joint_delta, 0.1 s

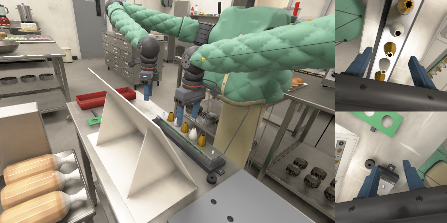R joints 105 37 -109 130 -88 75 -47, 549 -59 952, 0 0 -100, -67 -74 0, 44. L joints 113 52 -119 139 91 -73 2, 509 180 951, 0 0 -100, 99 15 0, 70. Torso joints 641. Camera 889 602 1273, -50 -73 -47, -84 53 7

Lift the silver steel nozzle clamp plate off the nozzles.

L468486483496455520470500
